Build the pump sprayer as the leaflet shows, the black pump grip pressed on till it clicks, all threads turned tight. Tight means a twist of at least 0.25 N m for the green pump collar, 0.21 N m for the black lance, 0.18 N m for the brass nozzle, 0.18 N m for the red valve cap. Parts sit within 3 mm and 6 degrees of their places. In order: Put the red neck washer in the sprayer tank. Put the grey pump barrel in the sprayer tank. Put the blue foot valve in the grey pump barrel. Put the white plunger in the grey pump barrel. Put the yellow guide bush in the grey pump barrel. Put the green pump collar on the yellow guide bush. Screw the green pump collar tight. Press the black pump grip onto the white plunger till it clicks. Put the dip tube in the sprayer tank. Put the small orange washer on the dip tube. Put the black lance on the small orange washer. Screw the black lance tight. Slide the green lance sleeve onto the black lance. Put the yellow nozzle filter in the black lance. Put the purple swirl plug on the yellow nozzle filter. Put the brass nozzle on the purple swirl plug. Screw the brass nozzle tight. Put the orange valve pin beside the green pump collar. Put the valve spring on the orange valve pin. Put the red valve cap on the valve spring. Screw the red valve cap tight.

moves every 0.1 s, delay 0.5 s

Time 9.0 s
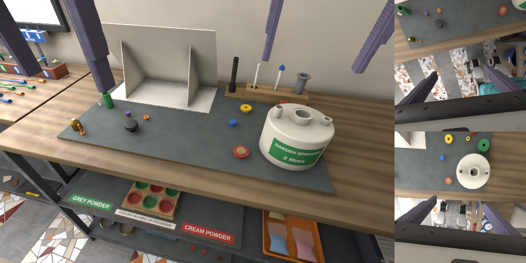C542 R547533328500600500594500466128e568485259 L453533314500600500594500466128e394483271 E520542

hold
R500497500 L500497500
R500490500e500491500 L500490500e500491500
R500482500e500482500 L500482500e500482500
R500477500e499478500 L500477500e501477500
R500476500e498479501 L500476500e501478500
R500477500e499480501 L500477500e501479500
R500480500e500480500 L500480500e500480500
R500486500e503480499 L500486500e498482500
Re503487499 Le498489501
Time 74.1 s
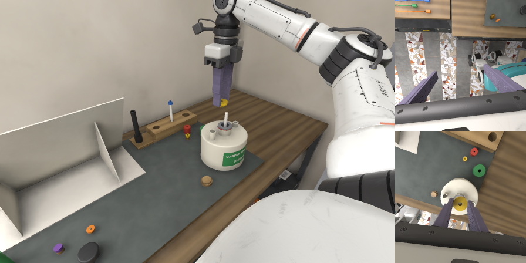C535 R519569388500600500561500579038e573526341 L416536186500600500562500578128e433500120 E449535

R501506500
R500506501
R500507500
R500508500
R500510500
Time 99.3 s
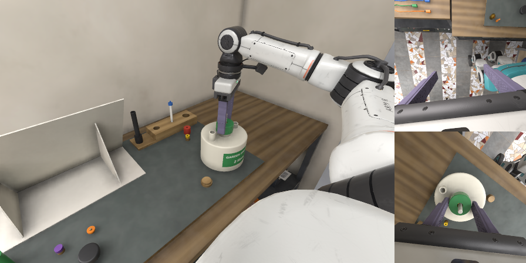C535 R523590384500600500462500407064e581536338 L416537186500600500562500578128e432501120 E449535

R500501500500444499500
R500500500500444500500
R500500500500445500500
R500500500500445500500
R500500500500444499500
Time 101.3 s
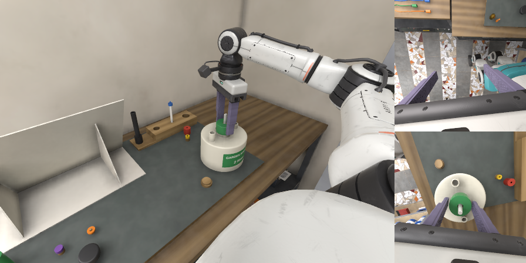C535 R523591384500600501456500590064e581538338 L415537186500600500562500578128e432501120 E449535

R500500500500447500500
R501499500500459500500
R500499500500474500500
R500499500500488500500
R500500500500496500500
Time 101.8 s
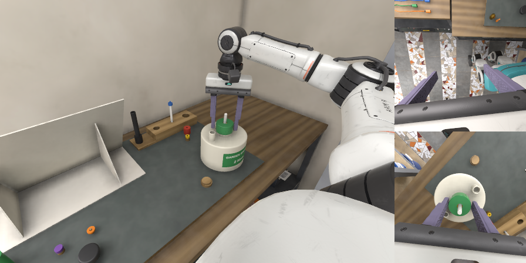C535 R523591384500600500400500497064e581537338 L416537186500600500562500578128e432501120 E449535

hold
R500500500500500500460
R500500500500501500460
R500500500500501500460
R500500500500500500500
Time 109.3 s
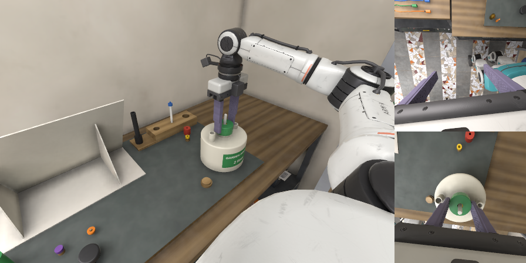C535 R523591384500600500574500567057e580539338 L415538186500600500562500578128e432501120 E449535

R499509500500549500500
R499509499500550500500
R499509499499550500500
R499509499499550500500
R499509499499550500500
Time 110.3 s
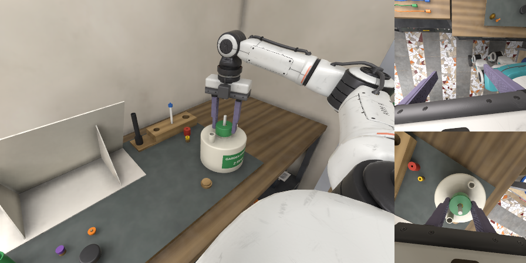C535 R523593385501600501580500441057e580539339 L415539186500600500562500578128e432502120 E449535

hold
hold
R499505500
R499502500499502500510
R499501500499502500507
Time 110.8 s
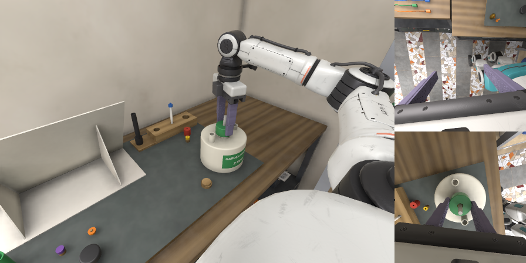C535 R523593385500600500532500405057e580540339 L415539186500600500562500578128e432502120 E449535

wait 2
R500499500
R500489499
R500479499
R500474500
R499474500
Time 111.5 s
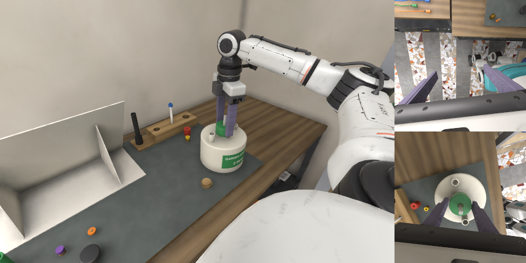C535 R523593384500600500530500405067e580539339 L416539186500600500562500578128e432502119 E449535

R499475500
R496479498500498500500
R482493490500491500500
R467507482500485500500
R458515475500480500500
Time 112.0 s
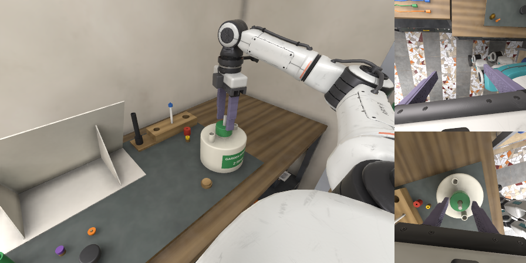C535 R523585384500600499530499405064e579539339 L415539186500600500562500578128e432502119 E449535

R455516472500478500495
R455516470500478500500
R455517468500477501500e476499508
R456518467500477501500e476497507
R458517466500477500500e473499507
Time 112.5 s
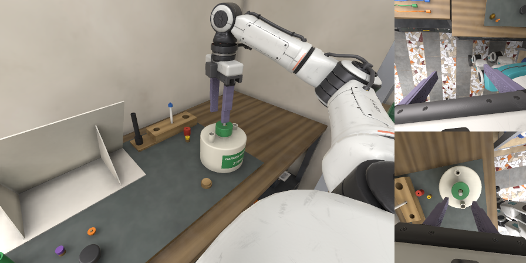C535 R515579380500600500541500409064e574537342 L415539186500600500562500578128e432502119 E449535

R459516464499477500500e469504507
R460517463499477501500e467506506
R461517462499477501500e467506504
R463517461500477501500e464503502
R464517460500477500500
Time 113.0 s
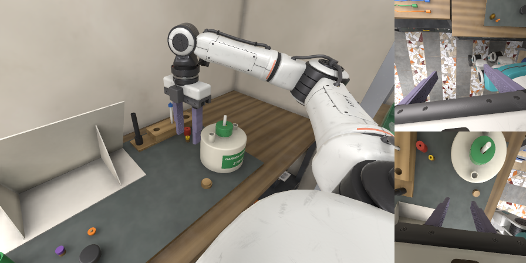C535 R491588363501600500576500434059e562537346 L416539186500600500562500578128e432502119 E449535

R465517458500477500500
R467518457499477501500
R468517456499477501500
R469516455500478501500
R471516455500478500500e459506488
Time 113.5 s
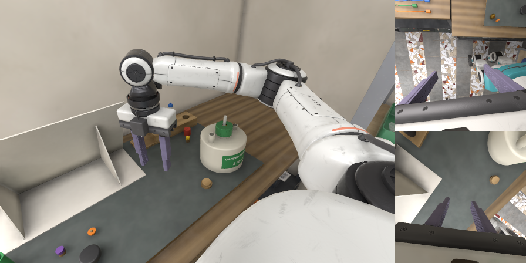C535 R469597343501600500596499473059e543540349 L416539186500600500562500578128e432502119 E449535

R473516455500478500500e461506486
R476515457500480501500e463506484
R482512466499484501500e473504487
R488508476499489500500e483504491
R494503488500494500500
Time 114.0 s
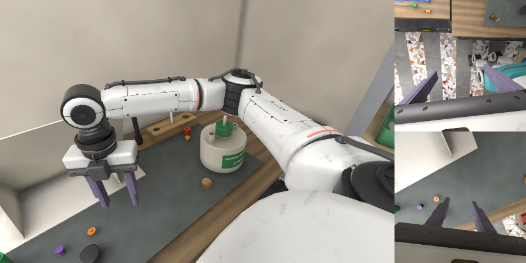C535 R451606319501600500599499516059e521544346 L416539186500600500562500578128e432502119 E449535

R498501496
hold
hold
R500507501499501501500 Le502503502
R500514501
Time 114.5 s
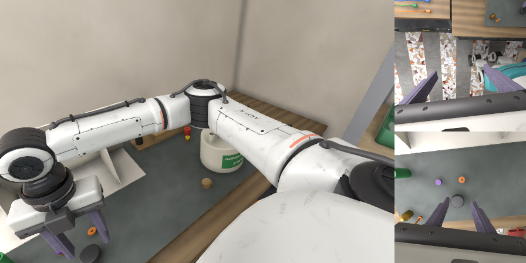C535 R440613298501600500587499549059e502547338 L416538186500600500562500578128e432502119 E449535

R500516500
R499514500
R500513500
R500509500
R500505500
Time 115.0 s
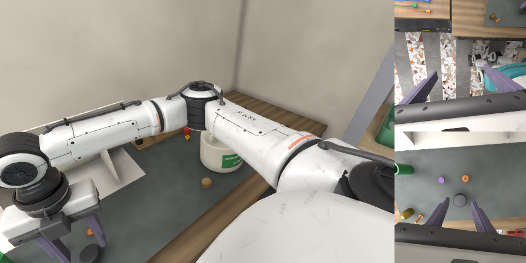C535 R439614298500600500587500549059e503547339 L415538186500600500562500578128e432501120 E449535

hold
hold
R500499500500500500460
R500499500500500500460
R500500500500500500460
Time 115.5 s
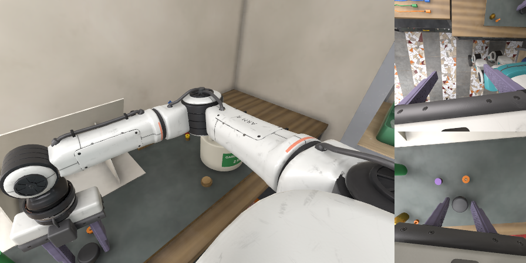C535 R439620298500600500587500549059e503550338 L416537186500600500562500578128e432501120 E449535

hold
R500500500500500500460
R500500500500500500490
R500499500500500500490
R500491500500500500490
R501483502
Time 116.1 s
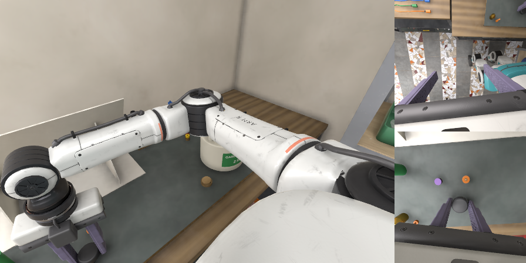C535 R439620298500600500587500549043e503550338 L416537186500600500562500578128e432501120 E449535

R507481514500502500500
R513483527500505500500
R519483538500506500500
R524482543500507500500e538488516
R526481545500508500500
R527480545500508499500
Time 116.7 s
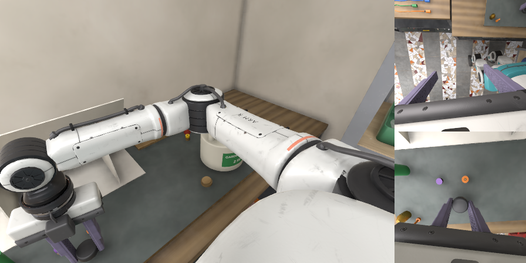C535 R440616299500600500587500549042e503549339 L416537186500600500562500578128e432501120 E449535

R529480544500508499500
R530480543501508499500
R531480541501507499500
R532480541500508500500
R533480540500508500500
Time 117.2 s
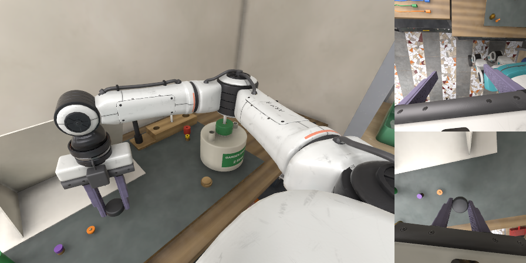C535 R452606321499600499593501537042e521544346 L415537186500600500562500578128e432501120 E449535

R535480539500508499500e532491498
R535480538501508499500
R536480536500508500500
R538480536500508500500
R539480535501508499500
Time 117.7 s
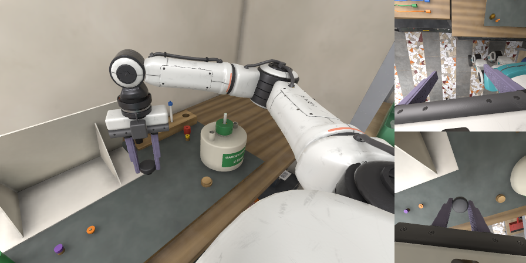C535 R469595344499600499597501522042e541540349 L416537186500600500562500578128e432501120 E449535

R539481533501508499500
R540481532500508499500
R542480531500507500500
R542480530501507500500
R542482528501508499500
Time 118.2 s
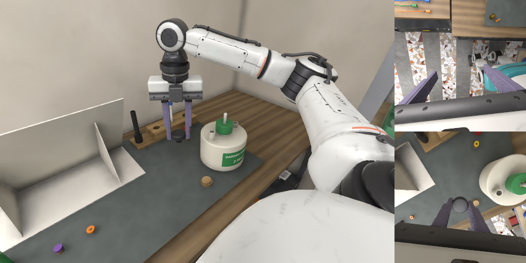C535 R488583364499600499600501508042e558537347 L416536186500600500562500578128e432501120 E449535

R539485525500507499500e512494494
R532491520500505499500e510493495
R523496514501504499500e508496496
R512499507
R504500502500501500500
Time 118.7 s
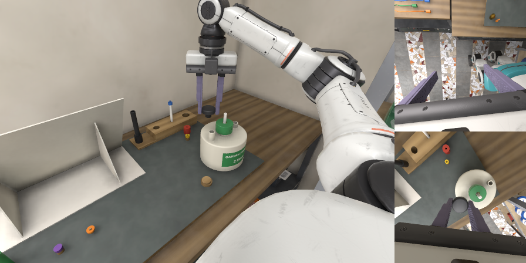C535 R511573381499600500600501493042e568536344 L415536186500600500562500578128e432501120 E449535

R500500500
hold
R499500499
R498502492
R497503486
